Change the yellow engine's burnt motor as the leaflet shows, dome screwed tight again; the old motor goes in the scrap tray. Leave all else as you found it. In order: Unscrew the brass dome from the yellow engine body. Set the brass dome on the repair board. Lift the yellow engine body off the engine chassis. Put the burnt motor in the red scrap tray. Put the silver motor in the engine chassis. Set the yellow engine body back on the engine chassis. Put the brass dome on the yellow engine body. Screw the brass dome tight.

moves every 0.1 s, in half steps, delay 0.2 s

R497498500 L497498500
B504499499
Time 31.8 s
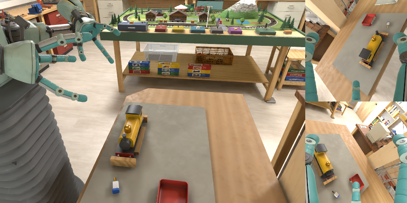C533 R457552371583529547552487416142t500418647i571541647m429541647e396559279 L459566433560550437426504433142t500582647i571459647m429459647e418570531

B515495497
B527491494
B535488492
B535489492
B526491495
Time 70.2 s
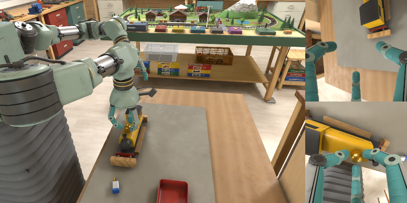C533 R479616390500600500458500409030t500477647i520511646m480512647e447547328 L488600446541572444409535477083t500550647i543475647m458476647e421573532

R496498499500660500500
R497498498500660500500
R497496500500660500500e503538502
R498498499500662500500
R498498499500662500500
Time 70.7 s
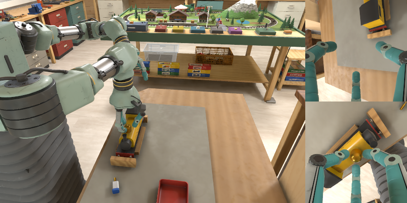C533 R479615390500600500400500496030t500477647i520511646m480512647e448552327 L488600446541572444409535477083t500550647i543475647m458476647e421573532

R497498498500662500500
R497498498500660500500
R497498498500660500500
R498498499500660500500
R497500500500660500500
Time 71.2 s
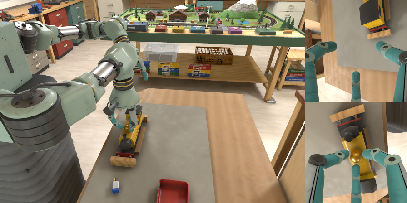C533 R479615390500600500451500587030t500477647i520511646m480512647e448559327 L488600446541572444409535477083t500550647i543475647m458476647e421573532

R497502500500654500500e501548516
R497508498500622500500
R497510498500584500500
R497510498500546500500
hold
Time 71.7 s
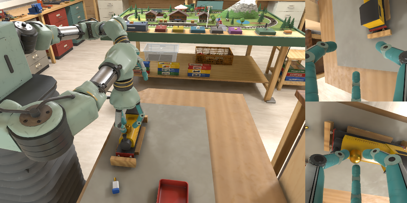C533 R479616391500600500547500588030t500477647i520511646m480512647e448567328 L488600446541572444409535477083t500550647i543475647m458476647e421573532

hold
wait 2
Rt500504500i497498500m504498500
R497496498500498500500t500505500i496498500m505497500
R497496498500496500500t500505500
R498496499500490500500t500505500i496498500m505497500
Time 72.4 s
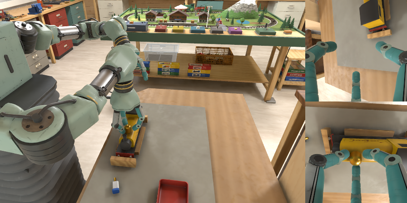C533 R479618391500600500559500581029t500477647i520511646m480511647e448570328 L488600446541572444409535477083t500550647i543475647m458476647e421573532

R498498499500468500500t500500499i496498500m500500499
R498498499500438500500t500499499i496498500m500500499
R498498499500402500500t500506497i495497497m508496496
R498498496500374500500t500511496i492494495m514493494
R498496496500356500500t500512496i491493494m514492494
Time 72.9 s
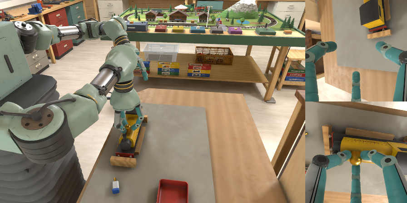C533 R479617391500600500547500588022t500480647i515509647m482510647e448568328 L488600446541572444409535477083t500550647i543475647m458476647e421573532

R497496498500348500500
R498496499500344500500t500512495i488492493m513490493
R498496499502344501500t500513494i487491492m515489491
R498498499502344501500t500514493i485490491m516488490
R498496499502344501500
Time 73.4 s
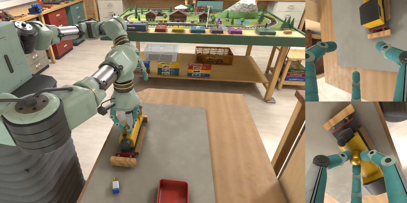C533 R479618390500600499456501590019t500482647i515509646m485510647e448561327 L488600446541572444409535477083t500550647i543475647m458476647e421573532

R498496499501344498500t500514494m516488491e501474506
R497496500501344498500
R497496500501342498500
R497496500500342500500
R497498500500342500500
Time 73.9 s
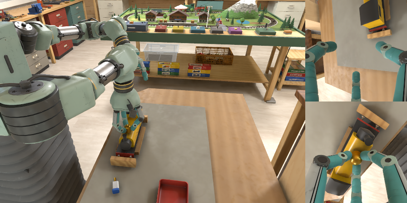C533 R479618390500600500400500505019t500482647i515509646m485510647e448554327 L488600446541572444409535477083t500550647i543475647m458476647e421573532

R497498500500344500500
R496498499500344500500
R496498499500344500500i485489491m515487491
R496496499500342500500
R496498499500342500500
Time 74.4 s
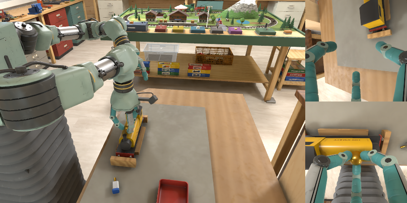C533 R479618390500600500448500415019t500483647i515509646m485510647e448548328 L488600446541572444409535477083t500550647i543475647m458476647e421573532

R496498499500342500500
R496498499500344500500
R496498499500344500500
R496498499500344500500e501492508
R497498500500344500500
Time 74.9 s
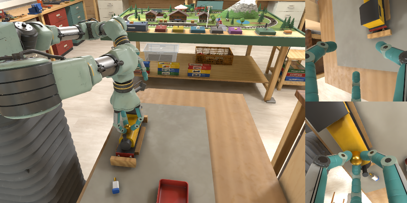C533 R479617390500600500550500413019t500483647i515509646m485509647e447543329 L488600446541572444409535477083t500550647i543475647m458476647e421573532

R498498499500342500500
R497498498500342500500
R497498498500350500500
R497498498500390500500
hold
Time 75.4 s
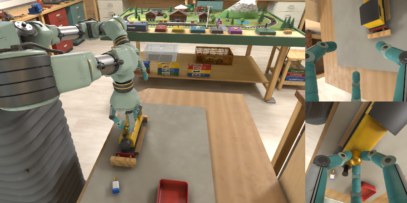C533 R480617390500600500600500502019t500482647i515509646m485509647e447540330 L488600446541572444409535477083t500550647i543475647m458476647e421573532

hold
Rt500510496i491492494m510490494
R497498498500498500500
hold
Rt500511495
